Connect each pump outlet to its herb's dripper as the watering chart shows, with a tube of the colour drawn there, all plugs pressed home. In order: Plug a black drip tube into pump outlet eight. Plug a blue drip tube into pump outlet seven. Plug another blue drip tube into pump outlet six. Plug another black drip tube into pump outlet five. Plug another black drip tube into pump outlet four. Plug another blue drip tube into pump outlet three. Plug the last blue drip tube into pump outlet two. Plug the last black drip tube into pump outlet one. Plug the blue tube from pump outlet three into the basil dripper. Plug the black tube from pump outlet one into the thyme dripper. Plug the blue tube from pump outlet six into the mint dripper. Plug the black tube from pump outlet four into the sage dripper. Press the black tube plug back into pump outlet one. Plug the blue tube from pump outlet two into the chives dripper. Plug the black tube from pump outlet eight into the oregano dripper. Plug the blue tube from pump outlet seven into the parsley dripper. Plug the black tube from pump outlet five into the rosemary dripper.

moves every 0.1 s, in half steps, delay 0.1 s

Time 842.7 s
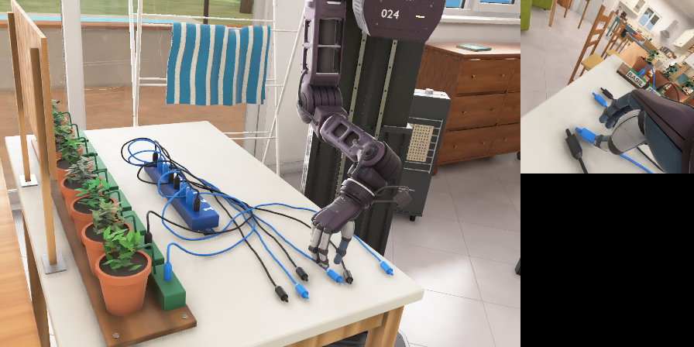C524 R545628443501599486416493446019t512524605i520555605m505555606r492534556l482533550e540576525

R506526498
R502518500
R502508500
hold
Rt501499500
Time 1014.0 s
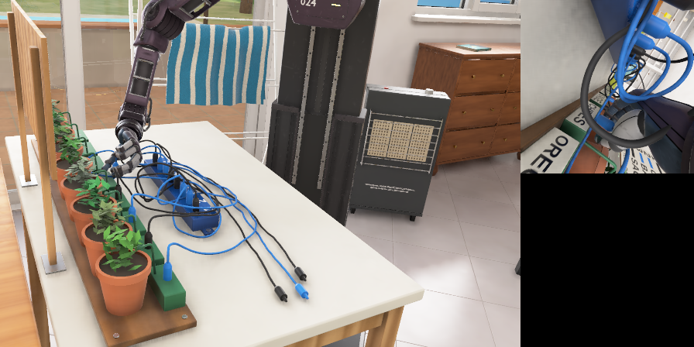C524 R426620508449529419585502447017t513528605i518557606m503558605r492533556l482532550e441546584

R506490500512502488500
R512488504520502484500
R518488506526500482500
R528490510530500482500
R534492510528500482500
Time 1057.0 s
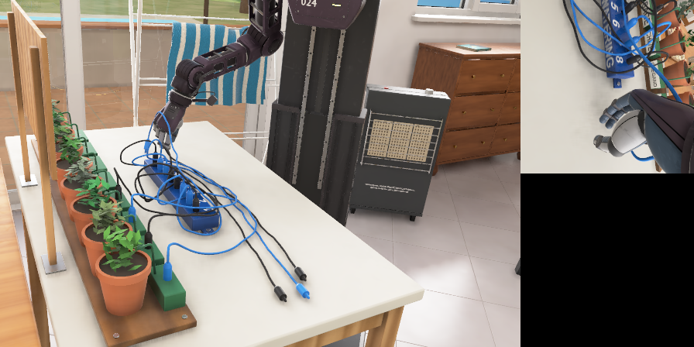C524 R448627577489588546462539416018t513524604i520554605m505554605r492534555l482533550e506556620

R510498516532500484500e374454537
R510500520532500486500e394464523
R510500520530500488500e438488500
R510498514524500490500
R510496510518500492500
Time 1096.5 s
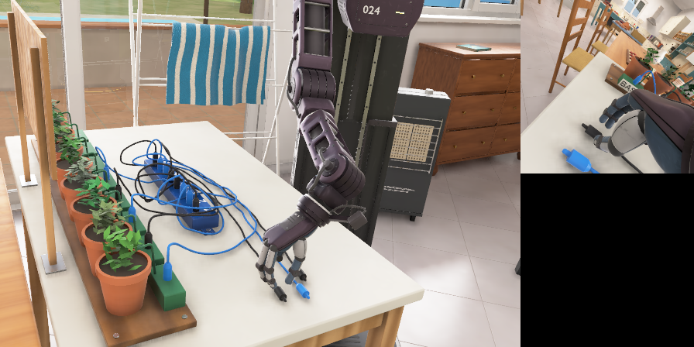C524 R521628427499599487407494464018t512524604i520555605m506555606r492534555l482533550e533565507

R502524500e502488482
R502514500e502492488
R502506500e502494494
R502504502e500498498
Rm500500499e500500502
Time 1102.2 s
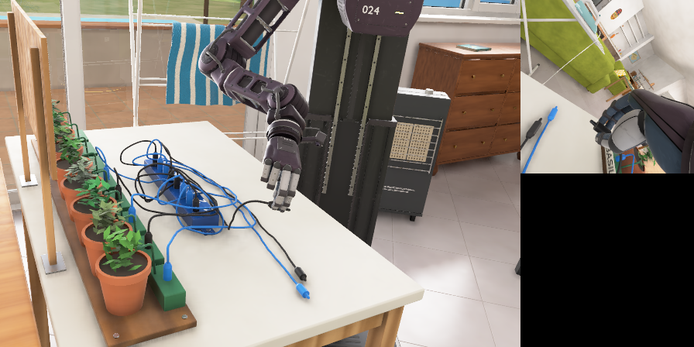C524 R517600446480593468516471406010t512529604i519551605m505551604r492536547l482535542e482560537

R494490538512466520500t500509497i499496499m499496498
R494492544512468520500t501511496i499495498m499495498
R492496556512468520500t500510497
R487498568514468520500t500509497
R483496580514470518500t501511497
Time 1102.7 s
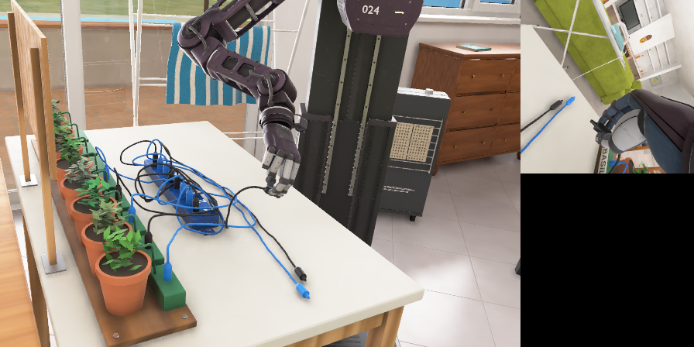C524 R515598457473591470545485412010t512529604i519551605m505551604r492536547l482535542e470548538

R479496584514476514500t501512496i499494499m500494498
R481496576510482510500t501514495i499493498m500493497
R484496562508486508500
R492498536t502515495
Rt501512496i499494498
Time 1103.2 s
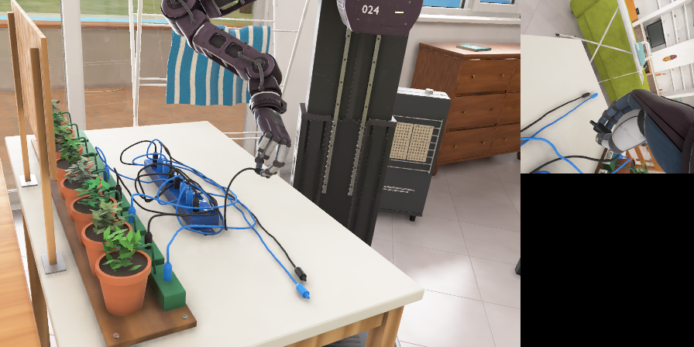C524 R510597476468591472563499422009t511529604i519550605m505551605r492536547l482535542e460534545

R502500500t501510497i500495499m500495498
hold
hold
hold
hold
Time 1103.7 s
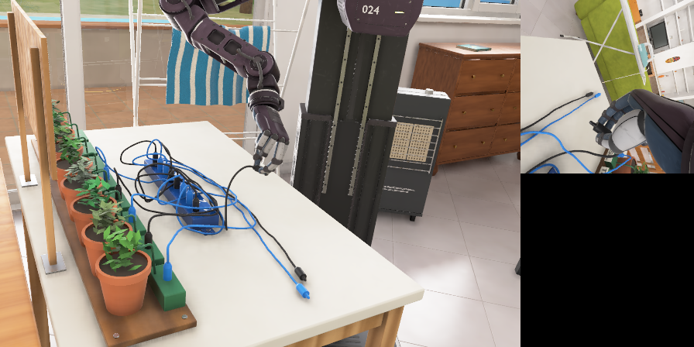C524 R509597477467591473564500423010t511529604i520550605m506551605r492536547l482535542e459533545

R502500498
Rt502509497i499496498
hold
hold
Rt501510497 B497503496
B489512484
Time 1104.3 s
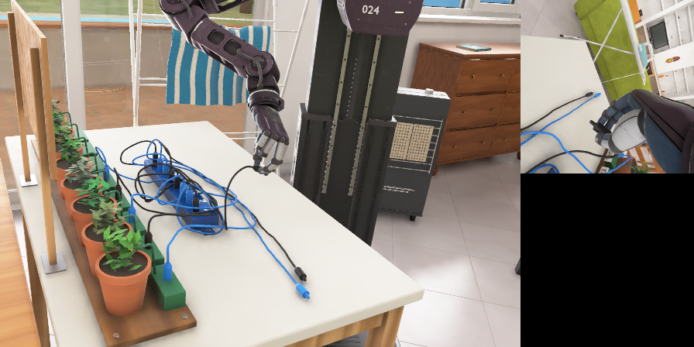C524 R509598478467591473563500423010t512528604i520550605m506551605r492536547l482535542e460533546

B479523469
B471533457
B467538452
B468537453
B473531459
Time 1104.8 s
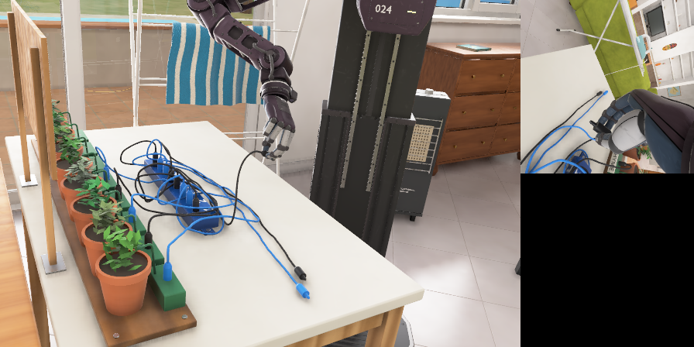C524 R514597500464591478553500415010t512528604i520550605m506551605r492536547l482535542e472533570

B482521473
B492508488
B498498491
B499492481
B497488468
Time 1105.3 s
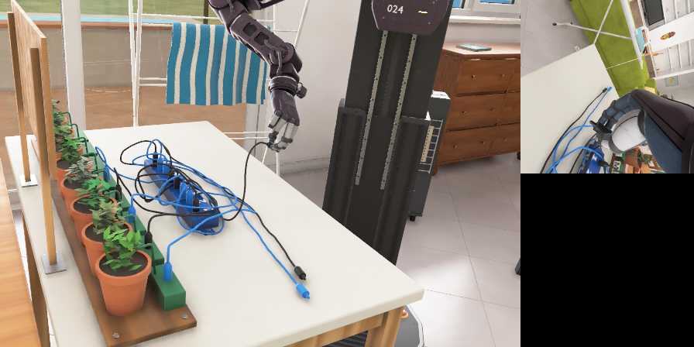C524 R515598511462591481545500411010t512528604i520550605m506551605r492536547l482535542e482533588

B495484456
B494482446
Rt502510497 B492479436
B491477430
B491475426
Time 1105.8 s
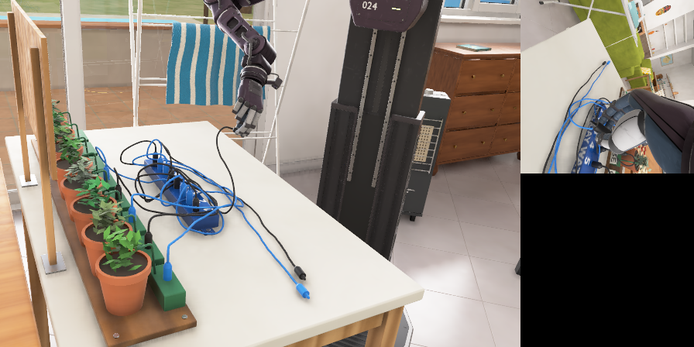C524 R494598534459591489527500404010t512528604i520550605m506551605r492536547l482535542e477533613

B491475426
B491475427
B491476429
B492479436
B493481443
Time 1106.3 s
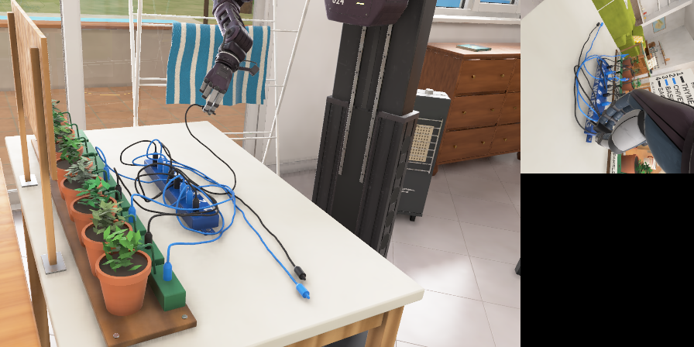C524 R473598572458591500499500400010t512528604i520550605m506551605r492536547l482535542e478533652

B495484453
B497488465
R500500496 B498492477
B499497491
hold
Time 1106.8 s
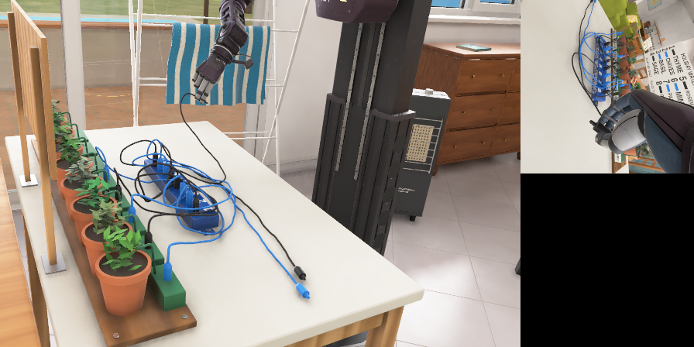C524 R466597593458591506485500401010t512528604i520550605m506551605r492536547l482535542e484533675

hold
B500500500
hold
R496490498
R490468492504496498500
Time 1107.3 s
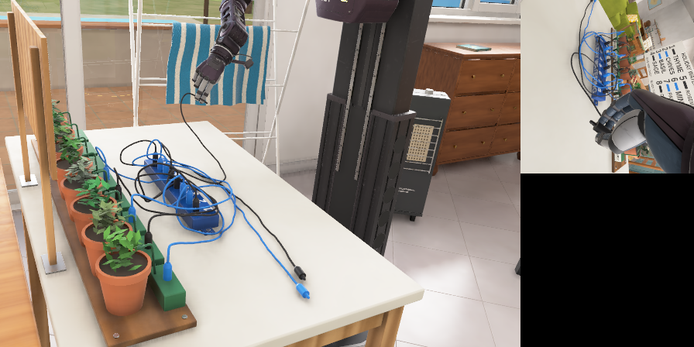C524 R466597593458591506485500401010t512528604i520550605m506551605r492536547l482535542e484533675

R482442486508492496500
R472420480512488494500
R468408478516484490500
R468404476518482488500t503511497i499495499m499494497
R470402474518478488500
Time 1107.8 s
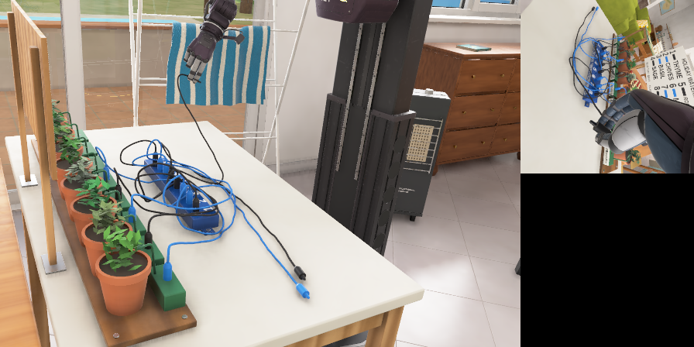C524 R460580589462592511495510401010t512528604i520550605m506551605r492536547l482535542e477524673

R472404472514474490500t502513496i499494498m499493497
R472404470506472494500t502514495i499493497
R472406468496474500500t501515495i499492497m500493497
R474406464488478508500
R478408462480484514500
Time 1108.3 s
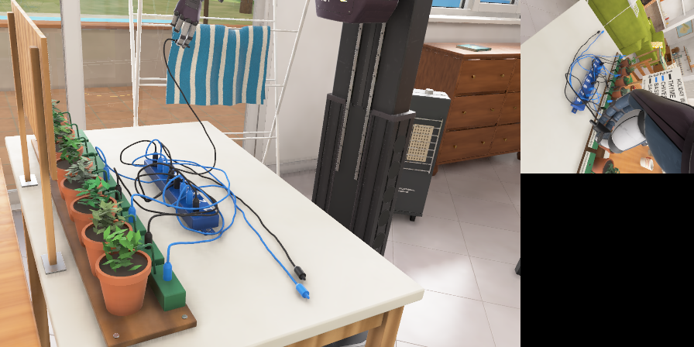C524 R453556582463593508517515403009t513529604i520550605m505550604r492536547l482535542e470518666

R480412462476488516500
R484422462478492514500t502513496i498494498m499494497
R488438466484494512500t502511497i498495499m499495498
R490452470490496508500t501510497i499495499
R494466480494498506500
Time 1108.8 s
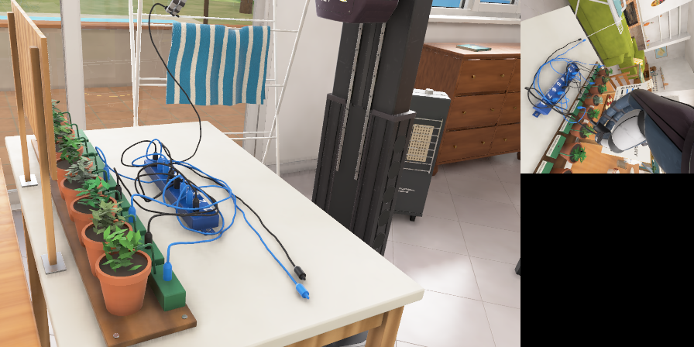C524 R448537573453588489525502403010t513528604i519551605m505550604r492536547l482535542e467516662

hold
R502494496t501509497i499495498m500496498
Rt501508497i499496498
Rt500507498
Rt500509497
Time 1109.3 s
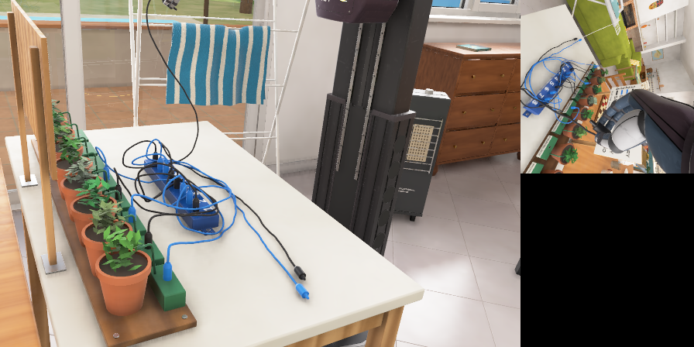C524 R447534571452587488525500403010t513528604i519550605m505550604r492536547l482535542e465516660

Rt501511497i499495499
hold
Rm500495498
Rt501510497
hold
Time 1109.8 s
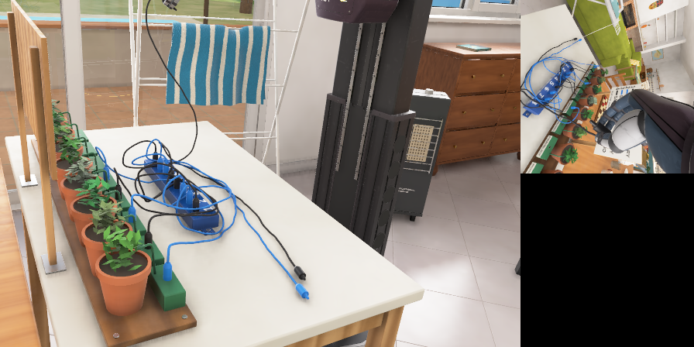C524 R447534571452587488525500403010t512528604i519551605m505551604r492536547l482535542e465516660

hold
B505498504
B517495515
B532491528
R488506490 B543487538
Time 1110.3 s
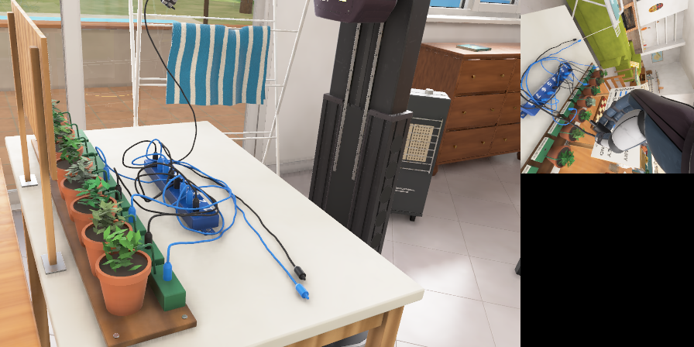C524 R445533566451586486528500404010t512528604i519551605m505551604r492536547l482535542e461516657

B551485544
B554485547
B551486545
B542489537
B531492527
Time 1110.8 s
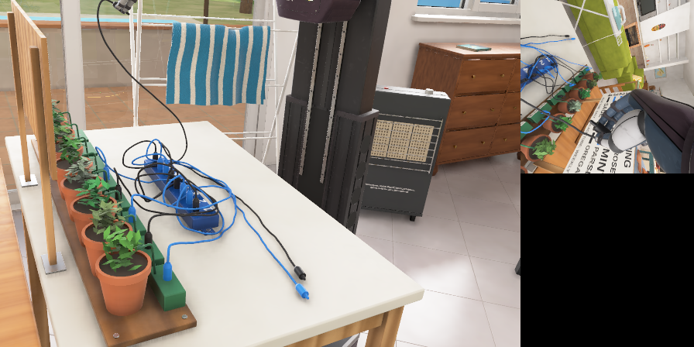C524 R425534528455587478545500410010t512528604i519551605m505551604r492536547l482535542e426516620

B516495514
Rt500509497i500495498m500495498
hold
hold
hold
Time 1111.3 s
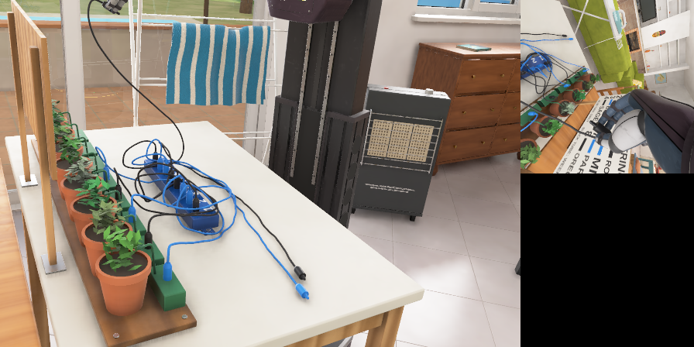C524 R425533524456586477547500412010t512528604i520550605m506551604r492536547l482535542e422516615

hold
Rt501511497
hold
hold
hold
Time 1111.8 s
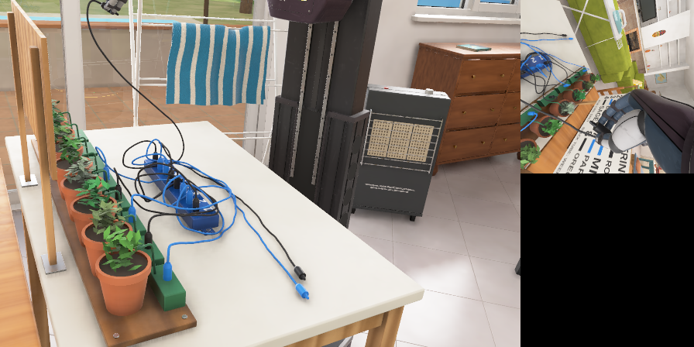C524 R424534523456587477547500412010t512528604i520550605m506551604r492536547l482535542e422516615

hold
hold
R502504500
R500524504502498500500
R498550508502494500500
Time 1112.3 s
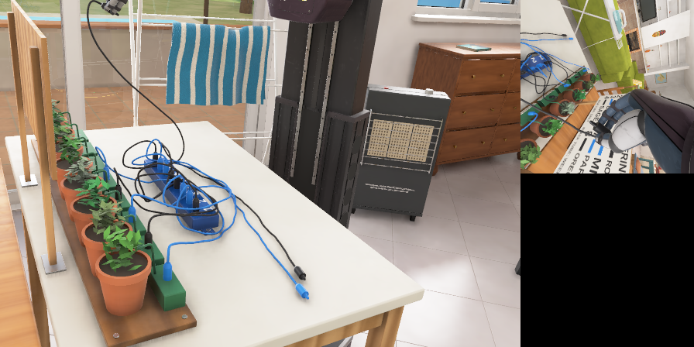C524 R424536524456587477547501412010t512528604i520550605m506551604r492536547l482535542e422516615

R494578514504490500500
R492596518504486500500
R490604518504482500500
R490606518502480500500
R490606518498484502500
